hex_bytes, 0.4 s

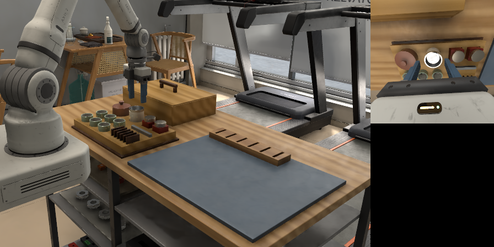R -170 432 1411, -1 100 0, 69 0 -72, 63. Base. Camera 554, 1 35 94, 100 -2 0

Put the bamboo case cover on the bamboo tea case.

A0773A6578008064C06D3800800800
